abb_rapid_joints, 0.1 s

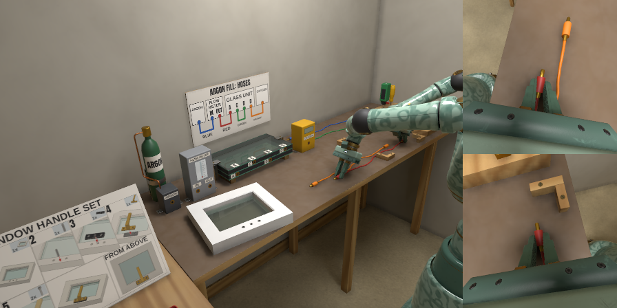R joints 82 32 -112 76 -145 101 -68, 507 -326 17, 0 -51 -86, -100 -1 1, 14. L joints 82 16 -112 71 -143 107 -62, 505 205 17, 1 50 -87, 100 -1 0, 14. Torso joints 402. Base. Camera -255 1276 749, 75 -50 -43, -59 -80 -9
T_ROB_R: MoveAbsJ [82.3,31.8,-112.4,76.2,-145.3,101.1,-67.7], vmax, fine, tool0;
T_ROB_R: g_MoveTo 13.8;
T_ROB_L: MoveAbsJ [81.7,15.8,-112.2,70.6,-143.3,106.7,-62.0], vmax, fine, tool0;
T_ROB_L: g_MoveTo 13.8;
Set_torso [401.5];
Set_base [0.0,0.0,0.0];

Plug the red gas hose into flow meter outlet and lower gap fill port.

T_ROB_R: MoveAbsJ [85.6,33.3,-112.8,79.8,-144.6,103.4,-68.6], vmax, fine, tool0;
T_ROB_R: g_MoveTo 0.1;
T_ROB_L: MoveAbsJ [84.9,17.2,-112.4,74.4,-142.5,109.1,-62.2], vmax, fine, tool0;
T_ROB_L: g_MoveTo 0.4;
Set_base [0.0,0.1,0.0];
